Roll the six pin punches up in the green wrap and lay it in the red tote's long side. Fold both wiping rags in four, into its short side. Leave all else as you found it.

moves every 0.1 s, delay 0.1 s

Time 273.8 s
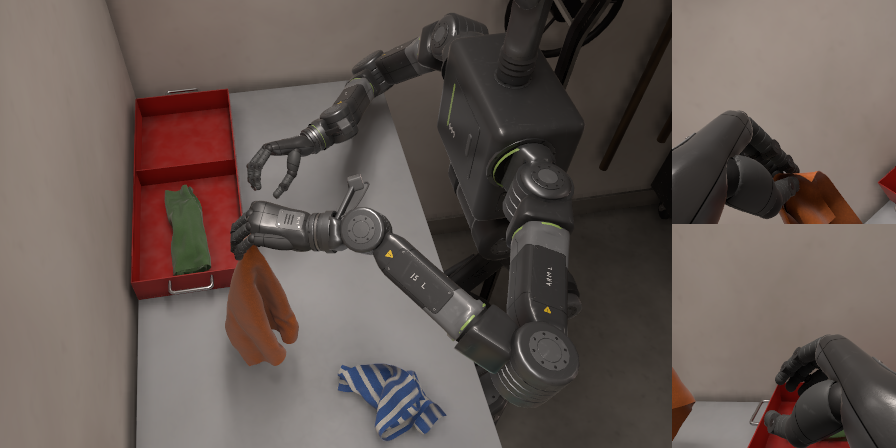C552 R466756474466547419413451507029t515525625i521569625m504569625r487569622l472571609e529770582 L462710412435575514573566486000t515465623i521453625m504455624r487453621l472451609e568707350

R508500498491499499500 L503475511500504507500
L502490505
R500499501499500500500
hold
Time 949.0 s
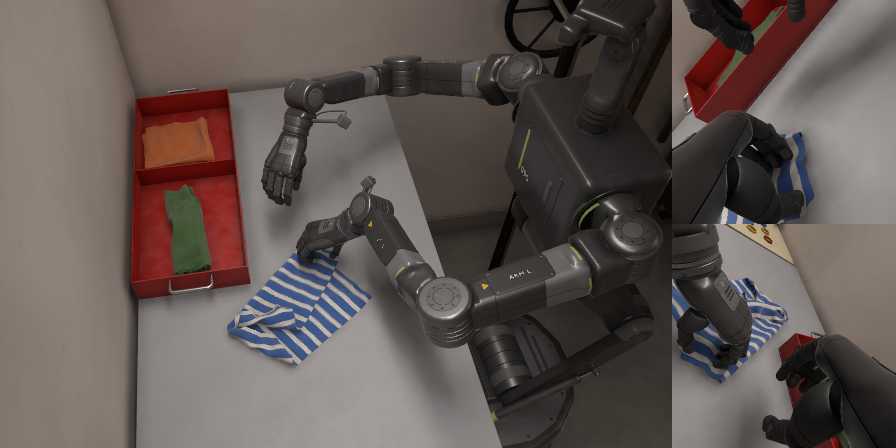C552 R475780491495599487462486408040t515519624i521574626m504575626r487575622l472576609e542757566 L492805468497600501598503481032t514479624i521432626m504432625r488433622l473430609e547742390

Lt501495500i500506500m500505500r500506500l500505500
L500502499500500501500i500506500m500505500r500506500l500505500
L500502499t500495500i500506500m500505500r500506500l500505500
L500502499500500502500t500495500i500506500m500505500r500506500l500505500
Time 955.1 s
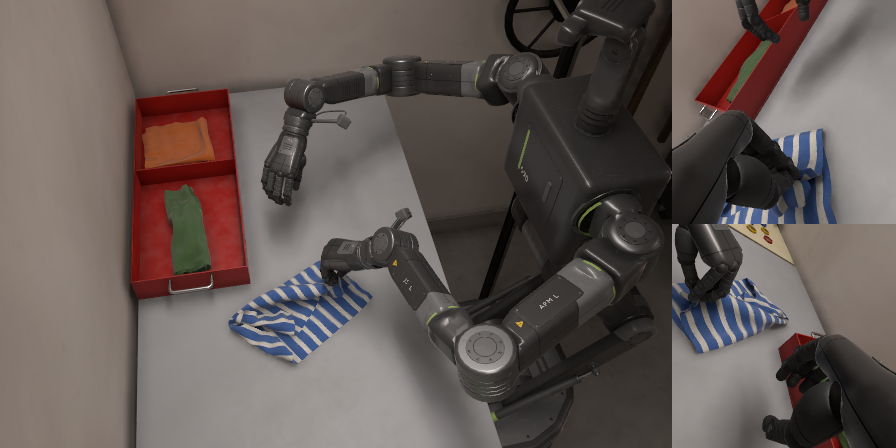C552 R475780491495599487462486408040t515519624i521574626m504575626r487575622l472576609e542757566 L503796447492600504588509453000t513456622i521456623m503449627r488453622l472451609e560734361

hold
hold
hold
L500502500
L500506501499500500500
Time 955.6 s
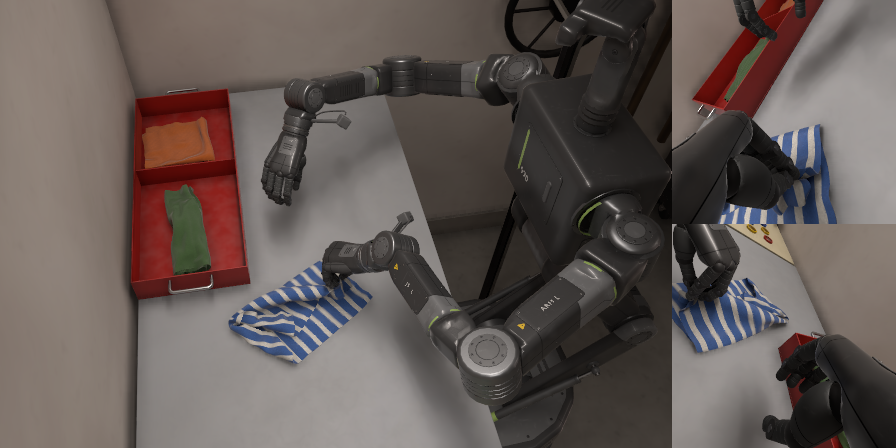C552 R474780492495599487462486408040t515519624i521574626m504575626r487575622l472576609e542757566 L503796447492600504588509452000t513456622i521456623m503449627r488453622l472451609e560735361

L500509502499500499500
L499509502
L499509502
L499509502
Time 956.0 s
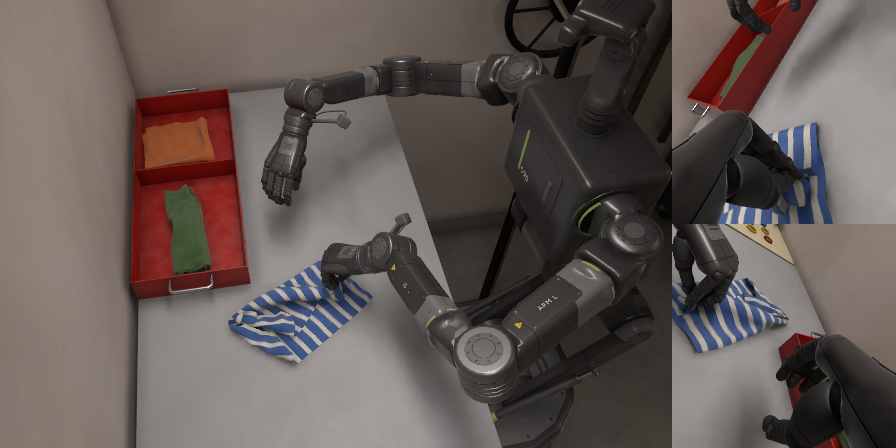C552 R474780492495599487462486408040t515519624i521574626m504575626r487575622l472576609e542757566 L502800448493600503588508452000t513456622i521456623m503449627r488453622l472451609e559737363

L500507502500500500500
L499506501
L499505500
L499505500500500499500
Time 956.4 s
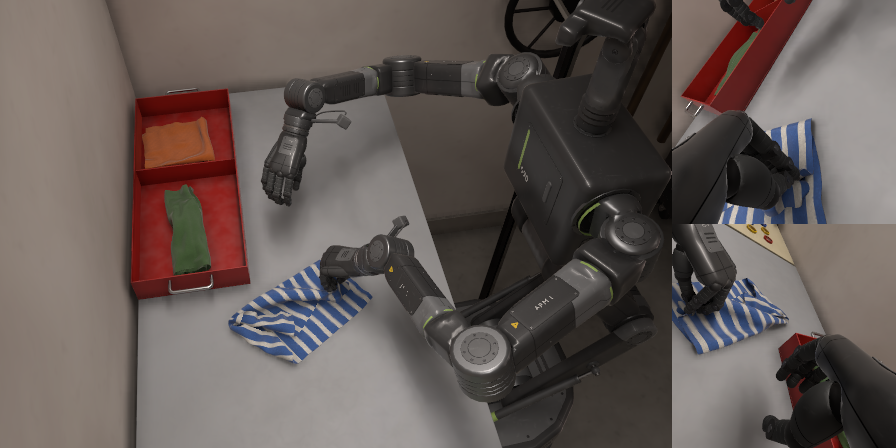C552 R475780491495599487462486408040t515519624i521574626m504575626r487575622l472576609e542757566 L502803448494600503588507452000t513456622i521456623m503449627r488453622l472451609e558739365

L499505501
L499504501
L500503500
hold
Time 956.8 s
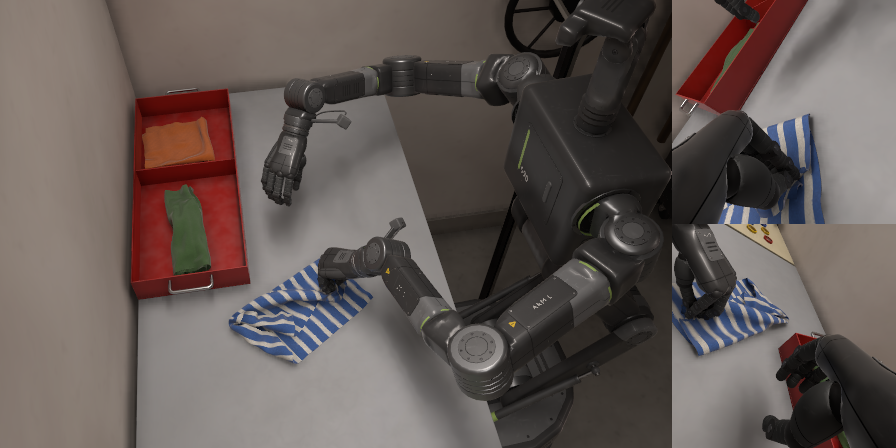C552 R475780491495599487462486408040t515519624i521574626m504575626r487575622l472576609e542757566 L501805449495600503588506452000t512456622i521456623m503449627r488453622l472451609e558740366

hold
hold
hold
L502501499t507471483i498515492m502512493r499498500l500498501
L503501498t505490494i500498499m501499497r499492500l498489501
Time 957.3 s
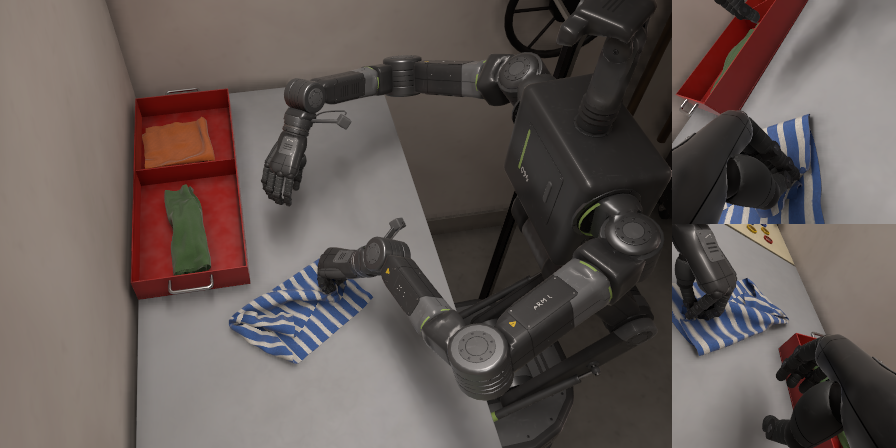C552 R475780491495599487462486408040t515519624i521574626m504575626r487575622l472576609e542757566 L501805449494600503588506452000t512456622i521456623m502449627r488453622l472451609e558740366

L504501498t503514501i502479502m501485499r499477500l499477501e500496499
L504500497499500499500t503525503i501476502m502482500l500475500e500496499
L503500498t503529503i500477501m502480499r501487500l502484499e500498500
L503500498t501518502i498478500m502489500r501491500l502493499e501500499
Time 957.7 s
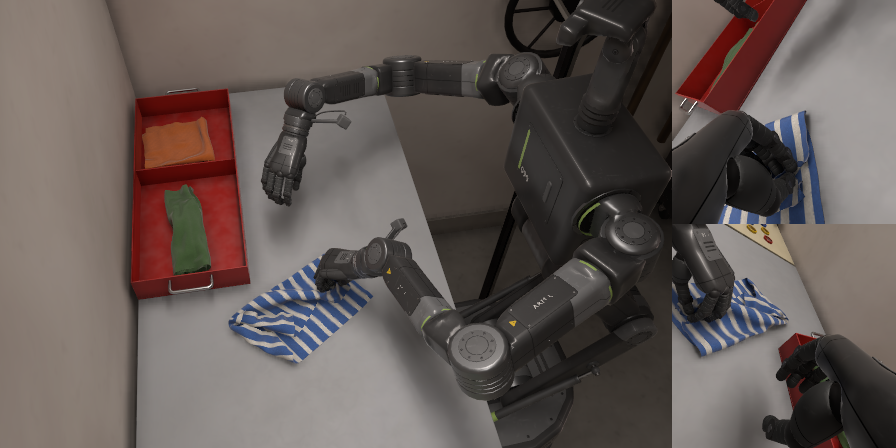C552 R475780491495599487462486408040t515519624i521574626m504575626r487575622l472576609e542757566 L502805448495600503588506452020t515471624i522438625m503433626r487432622l471428610e558739365

L503500498t501511501i498483499l501498499
L504501498t501507500i499495500
L504501498t501506500i500504500m500501500
L504501497t500499500i501501501r500502500l500502500
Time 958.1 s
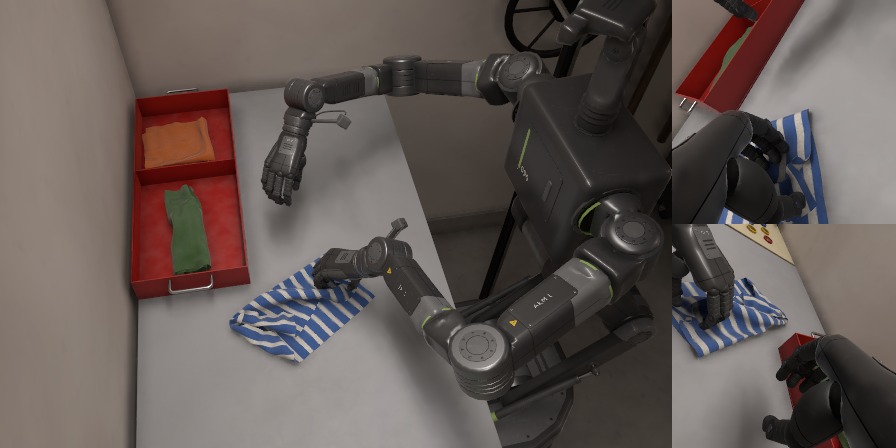C552 R474780492495599487462486409040t515519624i521574626m504575626r487575622l472576609e543756566 L502805448495600502588505452043t515482624i520421625m505426626r488426622l473424609e558738365

L504501497t501486499i501503500m499503499
L505501497500500499500t502473494i500508499m500506498
Lt503467490i500515498m500508498
L503500498t502479493i500511498m500507498r500503500l500503500
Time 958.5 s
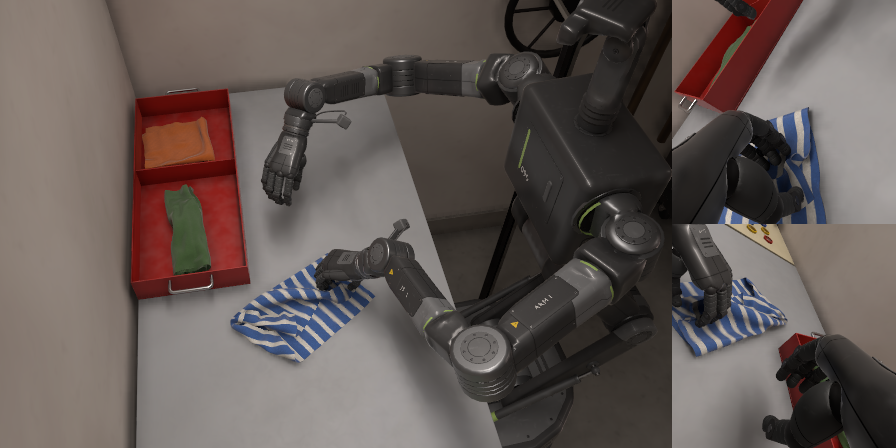C552 R475780491495599487462486408040t515519624i521574626m504575626r487575622l472576609e543756566 L504806447497600502588504452020t516465621i521428625m504430624r488428622l473426609e558738364

L503499498t500497500i500504499m500504500r500505500l500505500
L504498498t498508505i500498501m500502501r500506500l500506500
L504498498t498511505i500497501r500505500l500505500
Lt499509504i500497501r500504500l500504500
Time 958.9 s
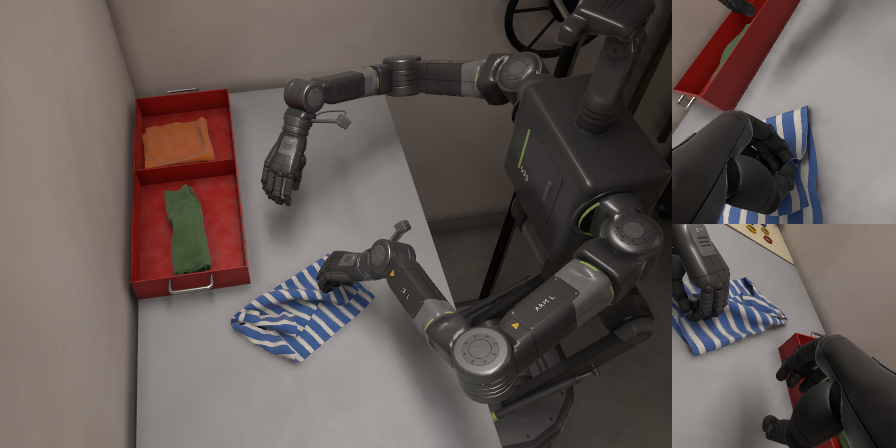C552 R474780491495599487462486408040t515519624i521574626m504575626r487575622l472576609e543756566 L504806447496600502588504452006t517456620i521434624m504436624r488433622l472431609e559738363

L502499499t499506503l500503500
Lt499505502i500498501m500500501
Lr500501499
Lt500503501r500502500l500501500
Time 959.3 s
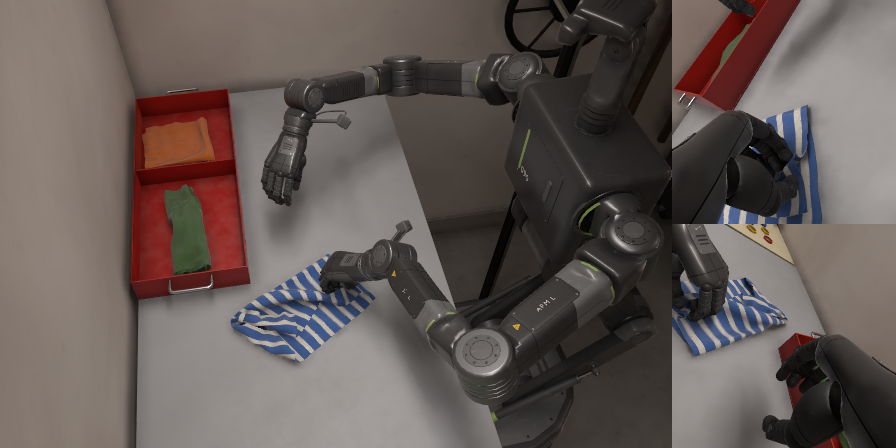C552 R475780492495599487462486408040t515519624i521574626m504575626r487575622l472576609e543756566 L505806447496600502588504452016t515465623i521431625m504436625r488438622l472435609e559738363

Lm500501500
Ll500501500
Lt500502501l500501500
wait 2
L501499500t501493498i500505499m500503499r500501500l500501500
L500499500t502480492i500512497m500506498
L499499500t504467483i499519494m500510496
L499499501500500501500t504470483i499517494m500510496r500501500l500501500
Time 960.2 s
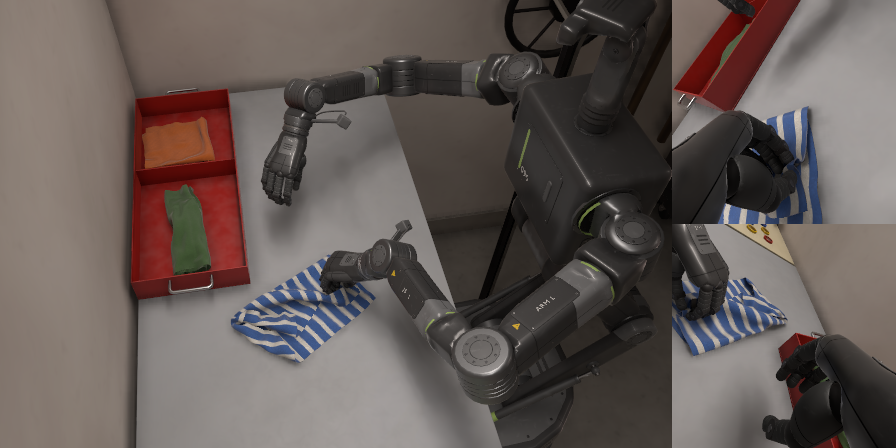C552 R475780491495599487462486408040t515519624i521574626m504575626r487575622l472576609e543756566 L504806447496600502588504452000t516452619i521438624m504441624r488439622l472437609e559738363

L499498501t504477487r500502500l500502500
L499499501501500501500t504478487i500516494
L498499500501500501500t504477486i500517494m501509497r500502500l500502500
L499499500r500502500l500502500
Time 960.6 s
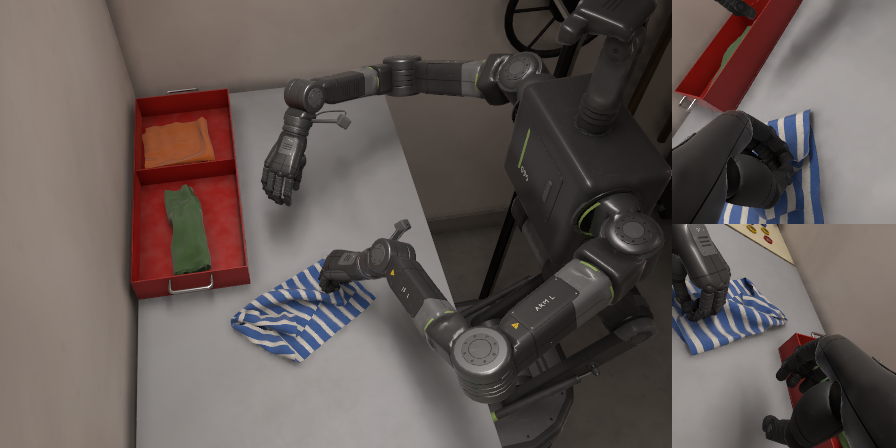C552 R475780491495599487462486408040t515519624i521574626m504575626r487575622l472576609e543756566 L504806447495600503588505452000t517450619i521438624m504443623r488441622l472439609e559739364

L500498500500500501500t503477486i499518493m501509497
Li498519493r500502500l500502500
L501499499t503476485m500510496
Lr500502500
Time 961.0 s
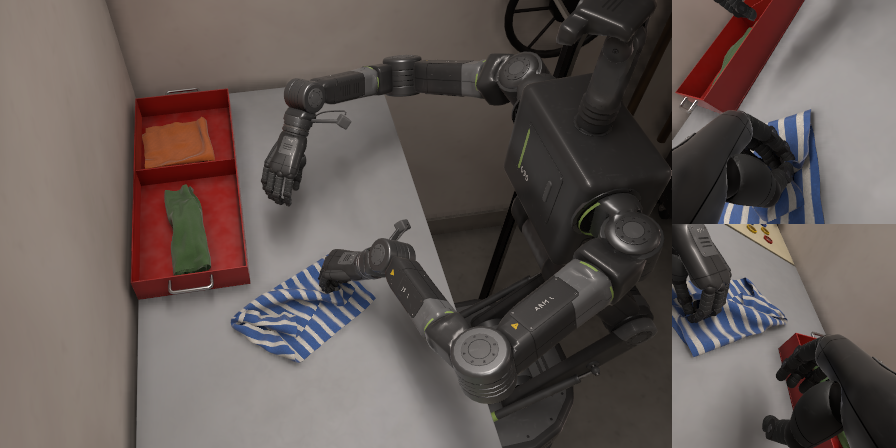C552 R475780491495599487462486408040t515519624i521574626m504575626r487575622l472576609e543756566 L503805448495600503588506452000t516449619i521438625m504443624r488443622l472441609e559739364

Li499520492l501501500
Lt504476485i500521492m501510496
Ll500501500
Lr500501499l500501500
Lt504476485i498521491m501511495l500502500
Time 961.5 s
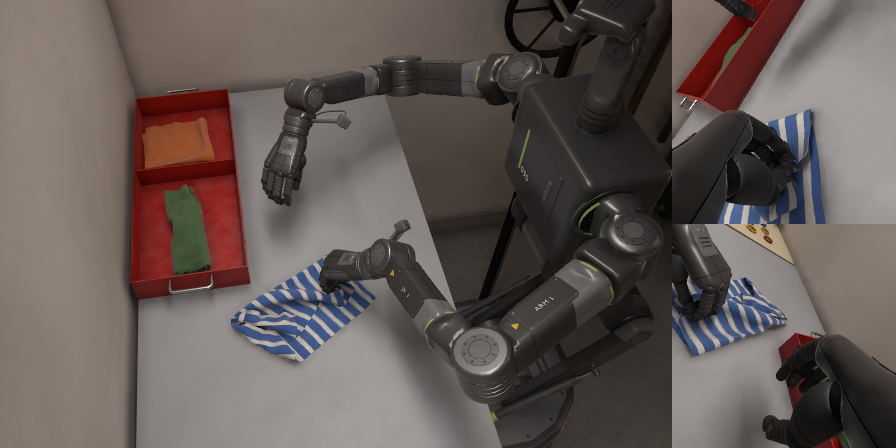C552 R474780491495599487462486408040t515519624i521574626m504575626r487575622l472576609e543756566 L503805448495600503587506452000t517448619i523438625m504444625r488444622l472442609e559739364

Lt504476485r500502500
hold
L502497500
L502494500
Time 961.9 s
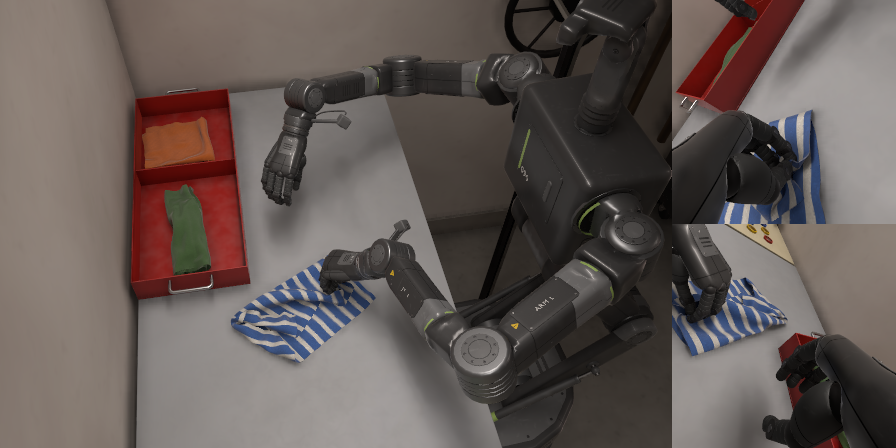C552 R475780491495599487462486408040t515519624i521574626m504575626r487575622l472576609e543756566 L503805447495600503588506452000t516446619i524438625m503443625r488446622l473444609e559739364

L503491500m501512494
L503491500501500501500
L504492501
L505493502
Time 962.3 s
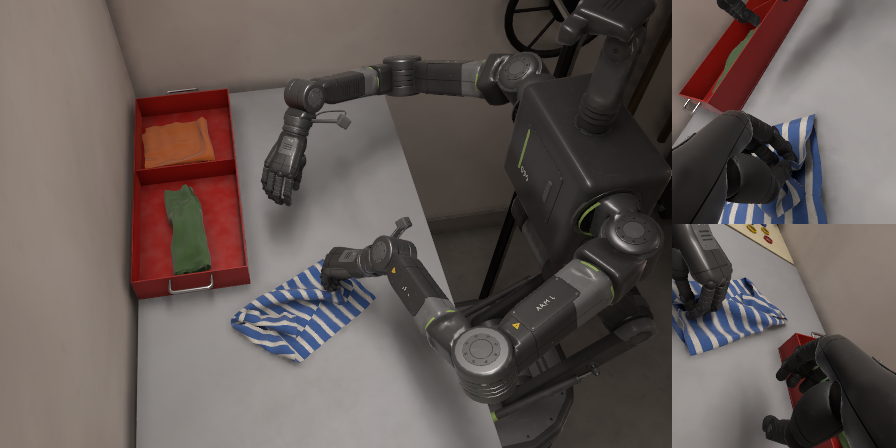C552 R475780491495599487462486408040t515519624i521574626m504575626r487575622l472576609e543756566 L504803448494600503587507452000t516445618i524439625m503444625r488446622l473444609e559738363

L507495503
L508497503
L508500503
L507502503
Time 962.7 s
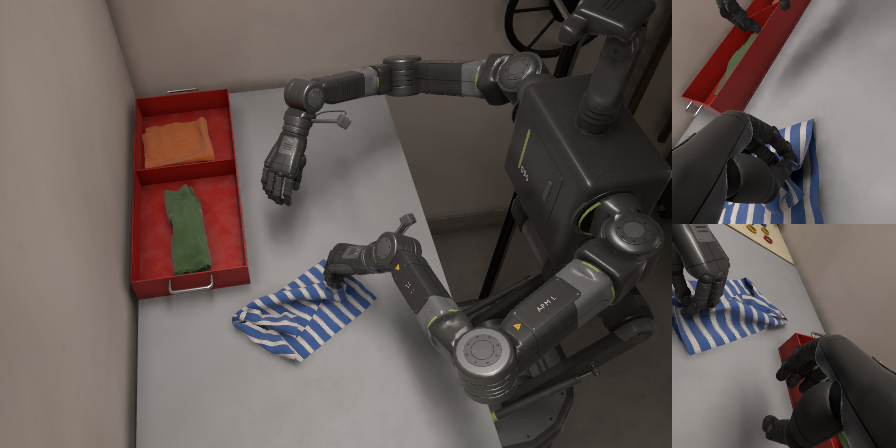C552 R475780491495599487462486408040t515519624i521574626m504575626r487575622l472576609e543756566 L506801449494600504587507452000t516445618i524439625m503444625r488446622l473444609e559738363

L505505502
L502506502
L499507501
L498506501e497500504
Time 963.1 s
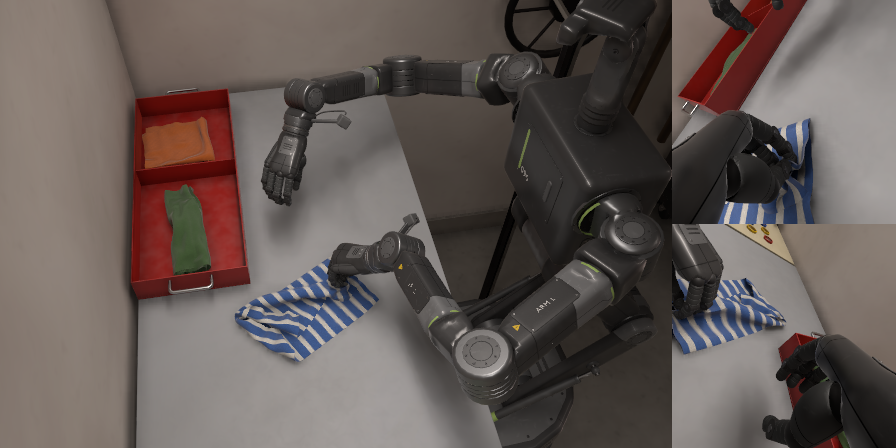C552 R475780491495599487462486408040t515519624i521574626m504575626r487575622l472576609e543756566 L507803450494600503587507452000t516445618i524439625m503444625r488446622l473444609e559740364

L499505500e497499503
Le498499502
L502500499499500499500
hold
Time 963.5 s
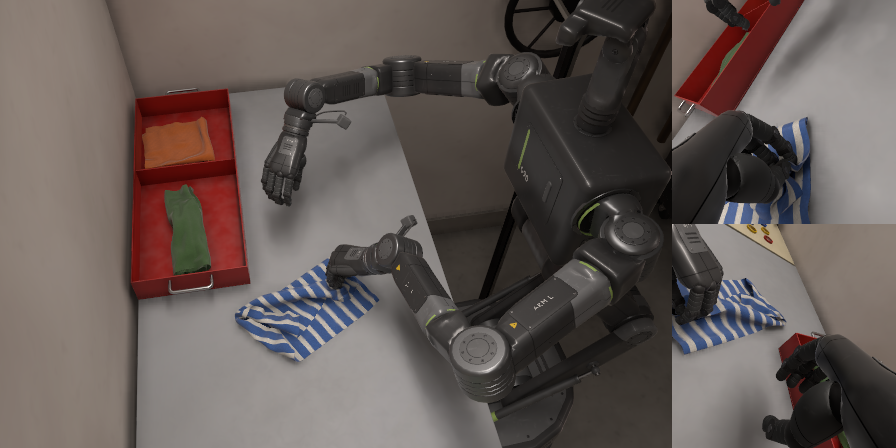C552 R475780492495599487462486408040t515519624i521574626m504575626r487575622l472576609e542757566 L507805451494600503587507452000t516444618i524439625m503444625r488446622l473444609e558739365

L501500499500500500500
hold
hold
L501499499
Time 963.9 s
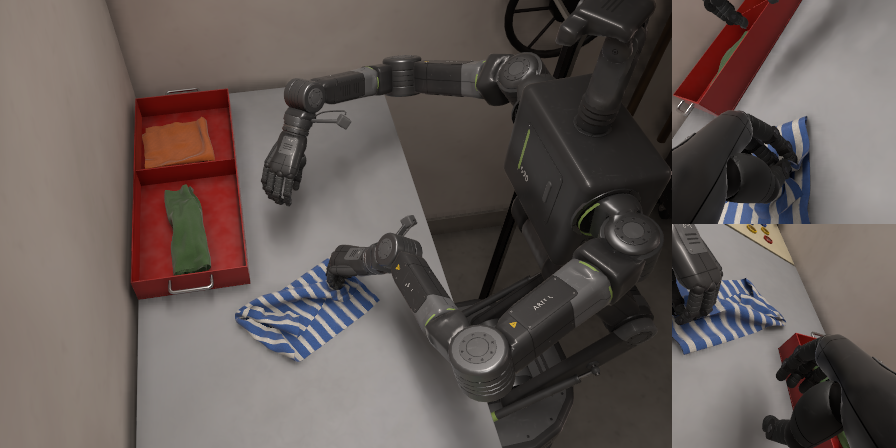C552 R475780491495599487462486408040t515519624i521574626m504575626r487575622l472576609e542757566 L507805450494600503587506452000t516444618i525439625m503444625r488446622l473444609e558739365

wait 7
L502499499t504480487m502511495
Lt502492495i496513495m501504497r500495500l499495501
L503500498t500516504i497499499m501492500r500488500l498487501
Lt500531506i498489500m500487500r500484500l499483500
L503500498t500538507i498488500m501484500r500489500l501486499
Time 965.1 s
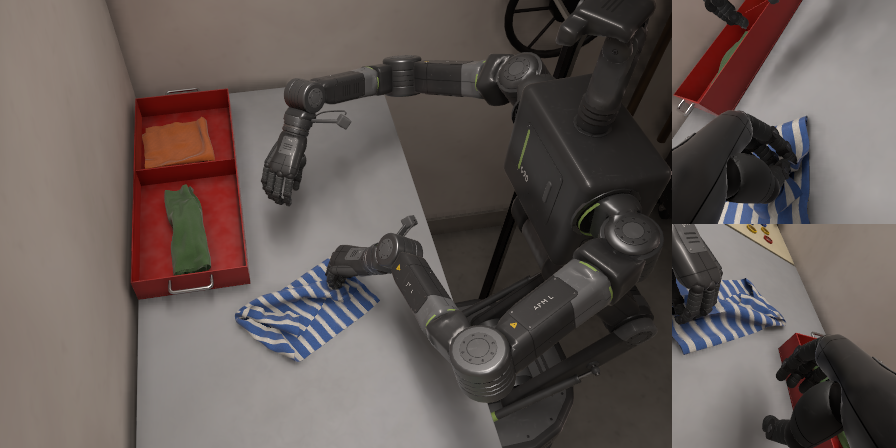C552 R475780491495599487462486408040t515519624i521574626m504575626r487575622l472576609e542757566 L507805450494600503587506452000t515448618i523437625m503440625r488439622l471436610e558739364

Lt500530504i498488500m501485500r500490500l501492499
L503499499500500499500t500514501i499495500m500493500l501496499
Lt500508500i500499500
L503500498t500505500i500502500m500501500
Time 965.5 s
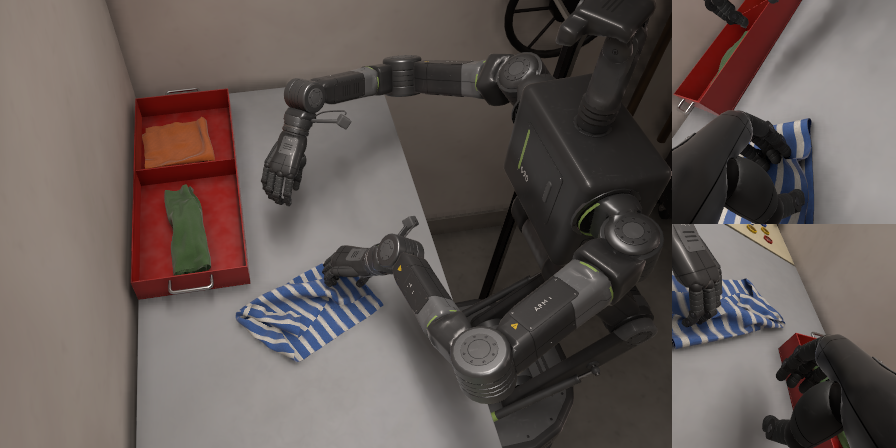C552 R475780491495599487462486408040t515519624i521574626m504575626r487575622l472576609e542757566 L508805450495600503588506452040t515480624i521425625m504425625r488427622l472425609e559739364

hold
L503500498t500495500r500504500l500503500
Lt501484498i500505499m500502499
L503500498499500500500t502474495i500510498m500505499
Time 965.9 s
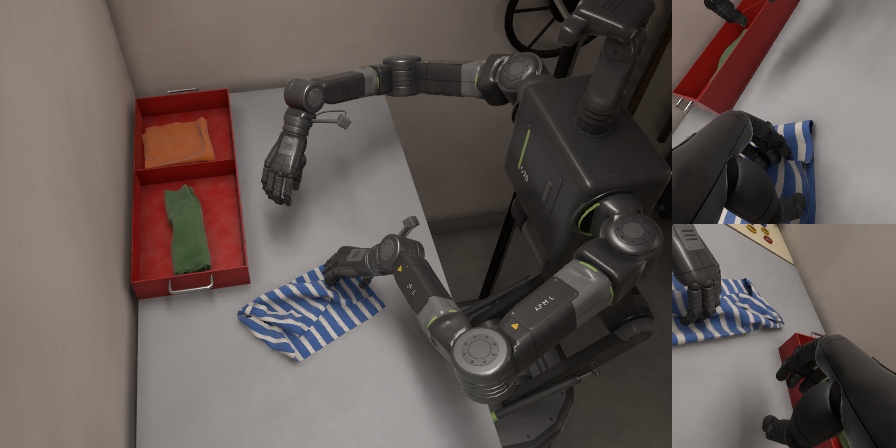C552 R475780491495599487462486408040t515519624i521574626m504575626r487575622l472576609e542757566 L508805449496600503588505452039t515480624i521427625m504426625r488428622l472426609e559739364

Lt502476494i500511498m500506499l500502500
L503498499500500500500t501490498i500506500m500505500r500503500l500504500
L503498499t499502501m500503500r500505500l500506500
Lt499507504i500499501m500502501r500506500l500506500
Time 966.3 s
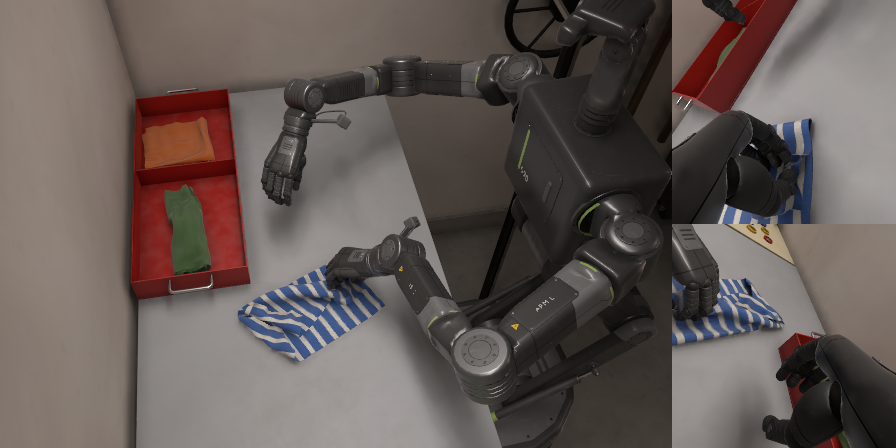C552 R474780491495599487462486408040t515519624i521574626m504575626r487575622l472576609e542757566 L509805449496600502588505452008t517457619i521437624m504432624r488431622l472429609e559739363

L502499499t499507503
L502499499t499506502r500503500l500503500
Lm500501500r500503500l500503500
Lt500503501i500499501
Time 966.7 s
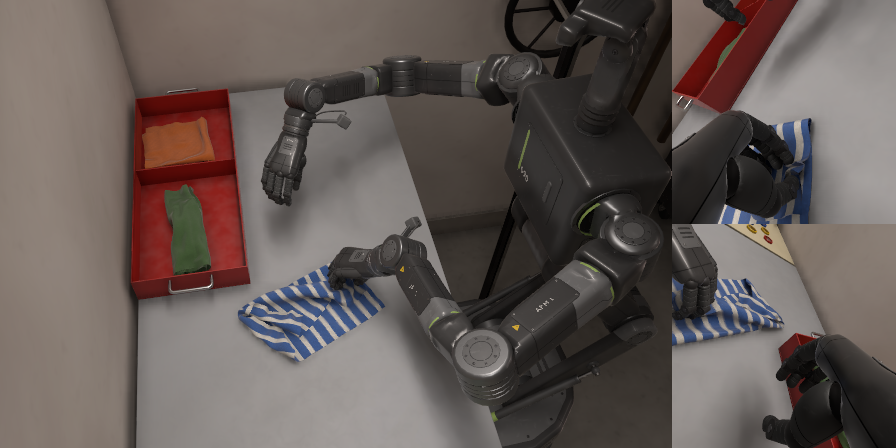C552 R475780491495599487462486408040t515519624i521574626m504575626r487575622l472576609e542757566 L510805449496600502588505452016t515465623i521436624m504433625r488437622l472435609e559739363

Lt500503501
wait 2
Lr500501500
L501498499t500502501i500499500m500499501r500499500l500499501
L501495499t500507501i500495500m500495501r500493500l500493501
L501492499t500513500i500490500m500491500r500487500l500488501
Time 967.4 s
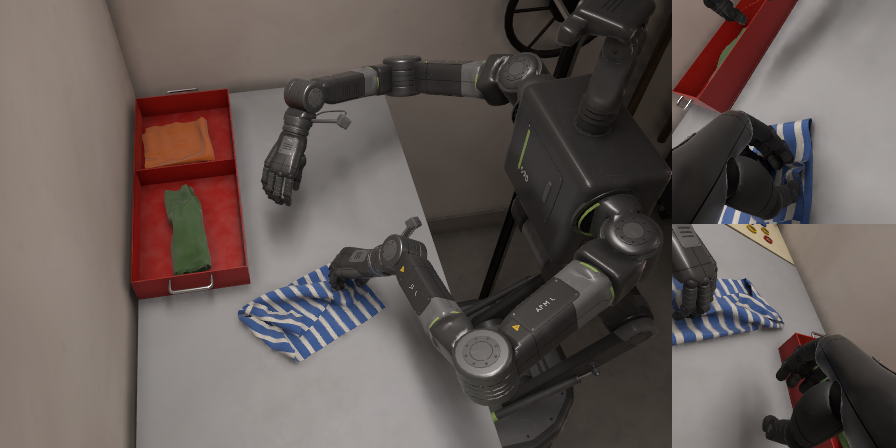C552 R475780491495599487462486408040t515519624i521574626m504575626r487575622l472576609e542757566 L510805449496600502588505452022t515470624i521433625m504433625r488437622l472435610e559739363

L501491499t500513500i500490500m500491500r500487500l500486500
L502491499500499500500r500490500
L504491498500497500500
L506491497500493500500
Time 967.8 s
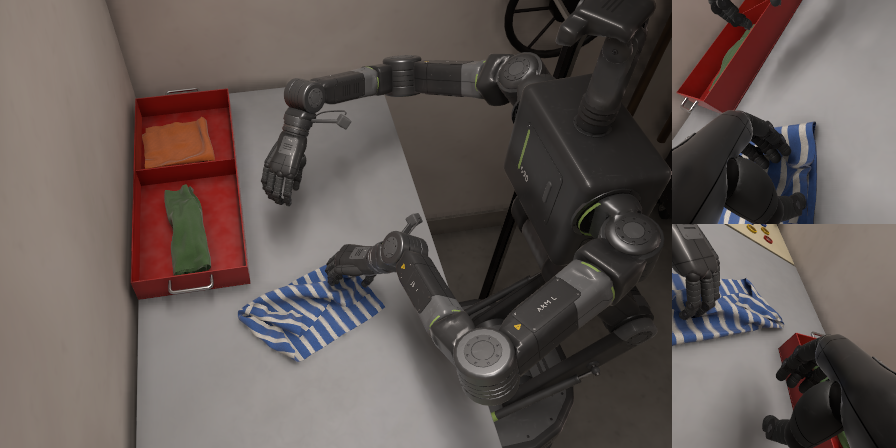C552 R474780491495599487462486408040t515519624i521574626m504575626r487575622l472576609e542757566 L510802449496600502588505453044t515483624i521424625m504424625r488423622l472421610e559737362

L509492494500489500500
L511492493500486499500
L512492492500485499500
L510494494500489500500
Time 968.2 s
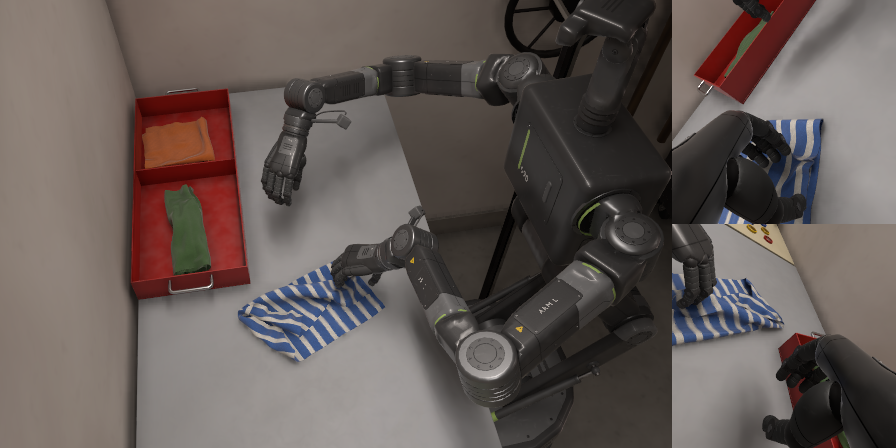C552 R475780491495599487462486408040t515519624i521574626m504575626r487575622l472576609e542757566 L514798446496600502595504470044t515483624i521424625m504424625r488423622l472421610e560738362

L506497497500494500500
hold
hold
hold
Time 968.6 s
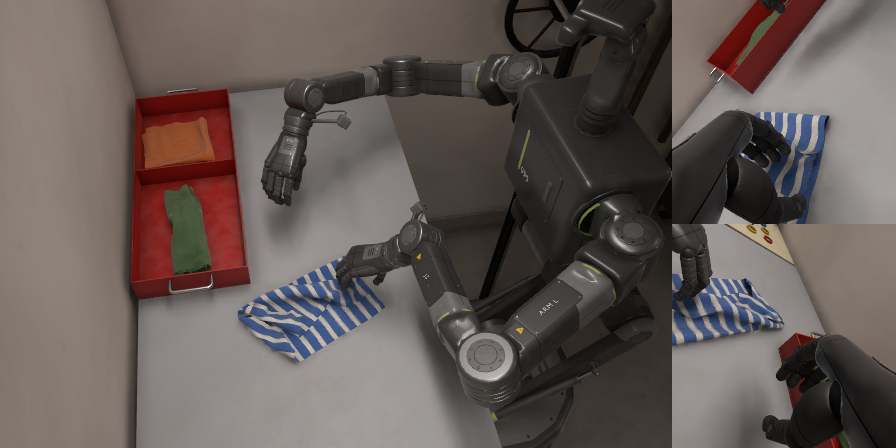C552 R475780491495599487462486408040t515519624i521574626m504575626r487575622l472576609e542757566 L515798445496600501597504475044t515483624i521424625m504424625r488423622l472421610e560739362

L499499502499508500500t500494500i500505500m500505500r500506500l500503499
L498499504499515500500e500491498
L497499505500518500500t500494500i500505500m500505500r500506500l500504500e501489496
L496499505500518499500t500495499m500501499l500504500
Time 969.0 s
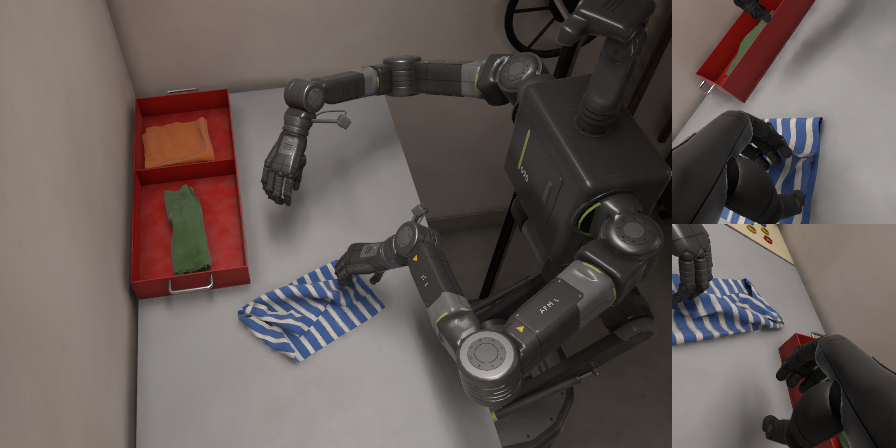C552 R475780491495599487462486408040t515519624i521574626m504575626r487575622l472576609e542757566 L514798447497600501591503460034t515478624i521428625m504429625r488428622l472424609e560736361

L496499505500518499500t501484496i500508498m500504498
L496499505500518500500t500497500i500502500m500501500
L497500505500518500500t501490498i500506499m500504500
L497500505500518500500t499509502i500497501m500499501
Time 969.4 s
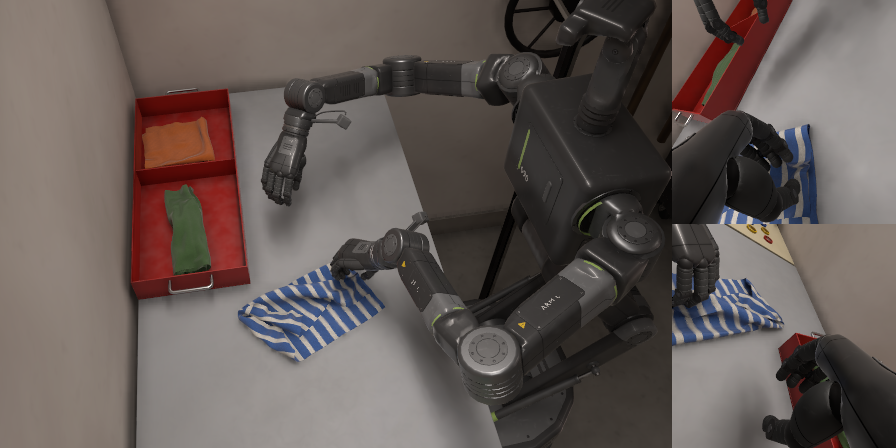C552 R474780491495599487462486408040t515519624i521574626m504575626r487575622l472576609e542757566 L512798449498600501578502438022t515469623i521433625m504431625r488430622l472427609e559732361

L497500505500518500500
L497501505500518500500
L497504504500518500500
L497505503500517500500e495493506
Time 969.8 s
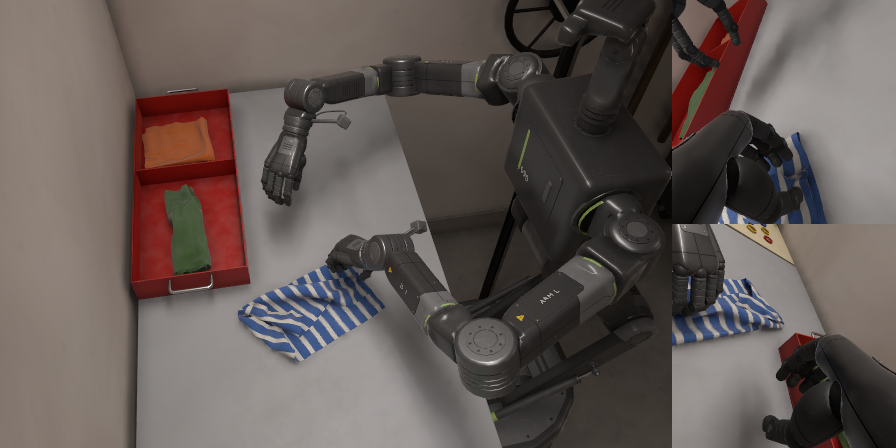C552 R475780491495599487462486408040t515519624i521574626m504575626r487575622l472576609e542757566 L510799452499600501560502420031t514476624i521431625m504430625r488430622l472427609e558729363

L499506502500513500500e496496505
L499506501500508500500
L501506501501504500500
L501506500
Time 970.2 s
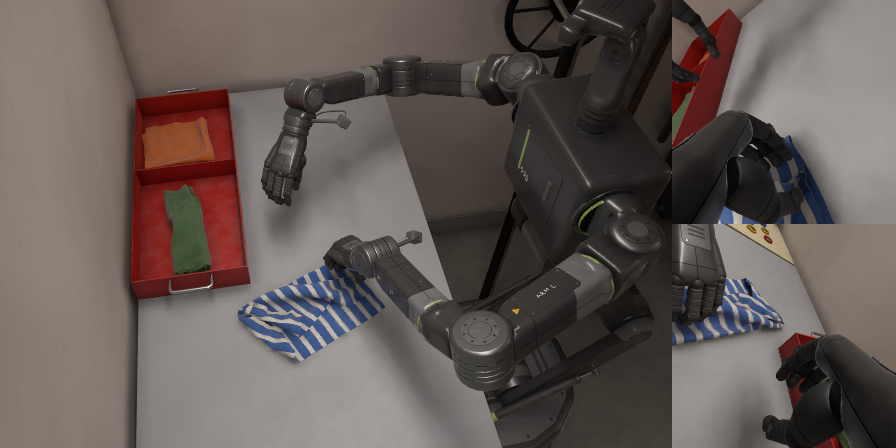C552 R474780491495599487462486408040t515519624i521574626m504575626r487575622l472576609e542757566 L510802453499600501549502413031t514476624i521431625m504430625r488430622l472427609e556729365

L501506499500500500500
L501506499
hold
hold
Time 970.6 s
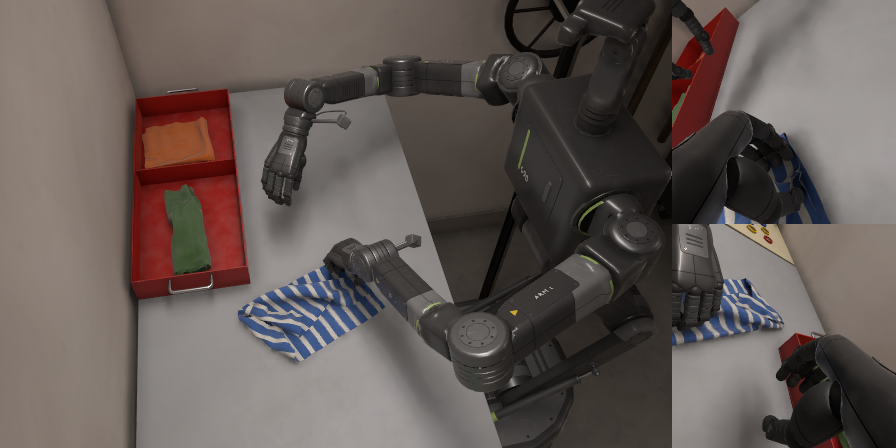C552 R475780491495599487462486408040t515519624i521574626m504575626r487575622l472576609e542757566 L510805453499600501549502413031t514476624i521431625m504430625r488430622l472427609e556731366

L501499499
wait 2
Lt501495500i500505500m500504500r500506500l500505500
L502499499
L502499498t500495500i500505500m500505500r500506500l501505500
L502499498t500496500i500505500m500505500r500506500l501505500
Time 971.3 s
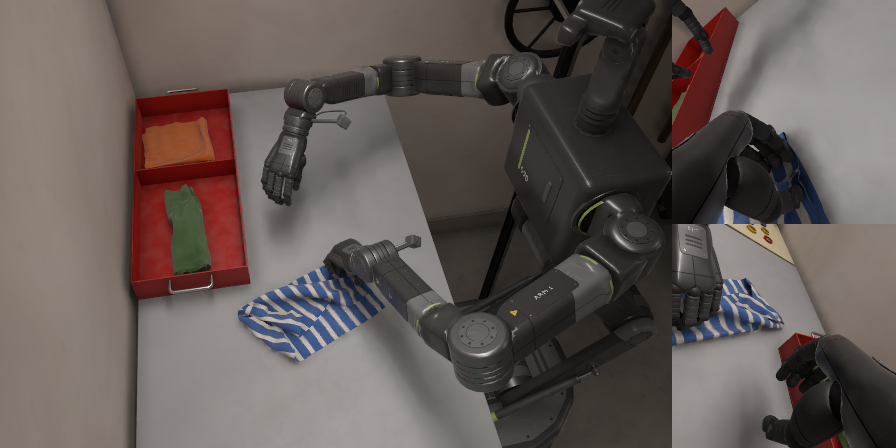C552 R474780491495599487462486408040t515519624i521574626m504575626r487575622l472576609e542757566 L510805452499600501549502413023t515472624i521435625m504434625r488435622l472432609e556731365

L502499498t500496500i500505500m500505500r500506500l500505500
L502499498t500496500i500505500m500505500r500506500l500505500
Lt500496500i500505500m500505500r500506499l500505500
L502499498t500496500i500505500m500505500r500506500l500505500
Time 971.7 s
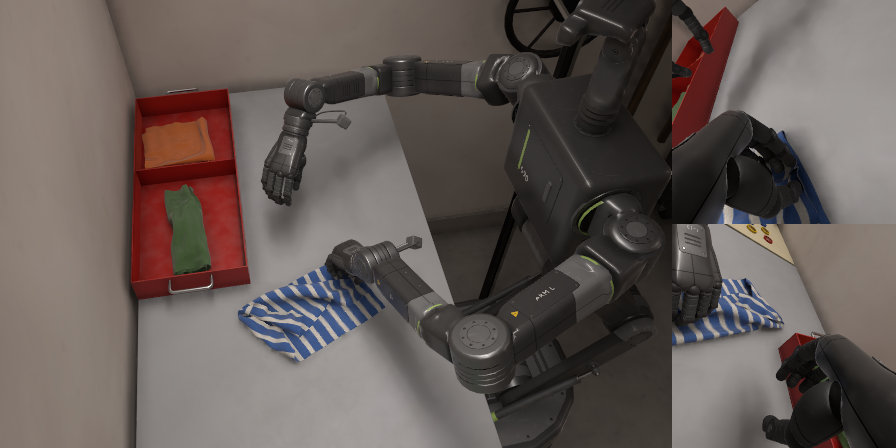C552 R475780491495599487462486408040t515519624i521574626m504575626r487575622l472576609e542757566 L510805452499600501549502413013t515468624i521440625m504439625r488442622l472438609e557731365

Lt500496500i500506500m500505500r500506500l500505500
L502498498t500496500i500506500m500505500r500505500l500505500
L502498498t500495500i500506500m500505500r500506500l500505500
L502499498t500495500i500507499m500505500r500505500l500505500
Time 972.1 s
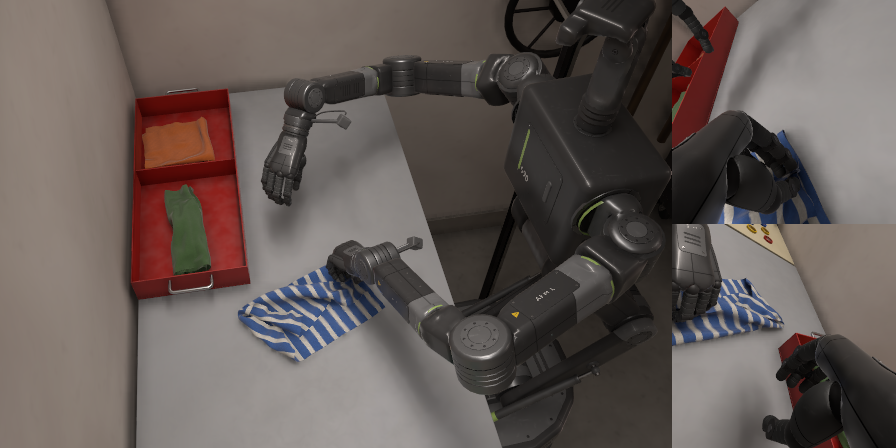C552 R475780491495599487462486408040t515519624i521574626m504575626r487575622l472576609e542757566 L510805451499600501549502413003t515464625i521446626m504445625r488449622l472444609e557731364

Lt500494500i500507498m500505500l500505500
Lt500492499m500506499l500505500
Lt501488496i499507497m500503498
Lt503472489i498515494m500508496
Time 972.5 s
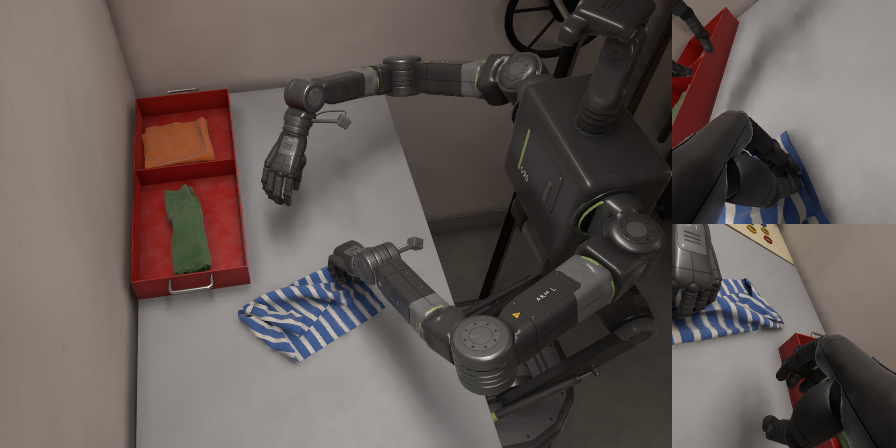C552 R475780491495599487462486408040t515519624i521574626m504575626r487575622l472576609e542757566 L510804451499600502549502413000t515464626i521450626m504449627r488453622l472450609e557731364

Lt505458478i497523489m501512493
Lt506454474i497525487m501513493
hold
hold
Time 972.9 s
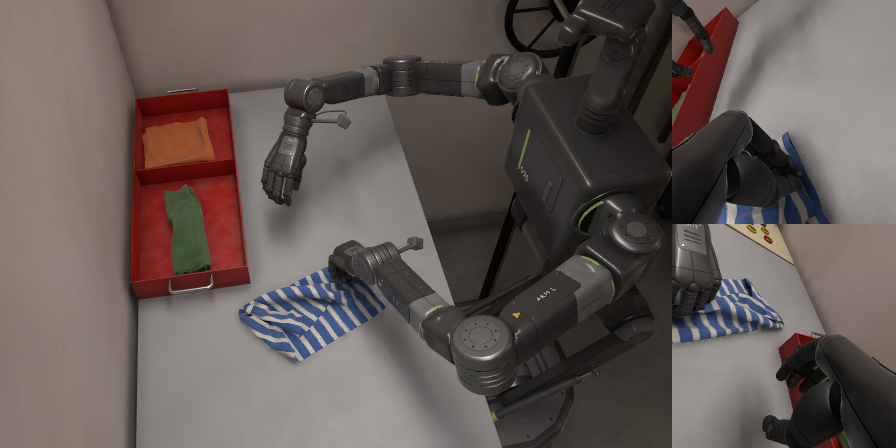C552 R475780491495599487462486408040t515519624i521574626m504575626r487575622l472576609e542757566 L510804451499600501549502413000t515463626i521451625m507450626r488453622l472451609e557731364

hold
L501496499498500499500
L502491499497500498500
L501488500496500498500
